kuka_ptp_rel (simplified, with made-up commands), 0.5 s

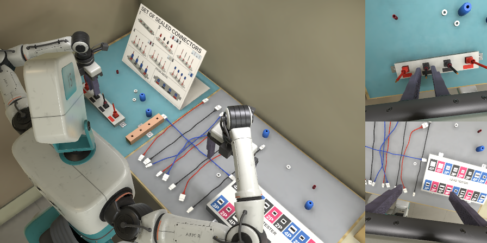R joints 129 63 -94 106 -63 113 -131, 370 -315 235, 0 0 -100, 0 -100 0, 128. L joints 97 79 -87 118 96 -98 34, 370 366 69, 0 0 -100, -10 -100 0, 27. Torso joints 247. Base. Camera -153 -602 1278, 43 39 -81, 67 -74 0

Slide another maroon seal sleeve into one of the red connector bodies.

R: PTP_REL {A1 -0.01, A2 -0.08, A3 0.00, A4 -0.05, A5 0.01, A6 0.00, A7 0.03}
L: PTP_REL {A1 3.03, A2 -5.91, A3 4.31, A4 -10.52, A5 2.17, A6 -7.17, A7 -3.70}
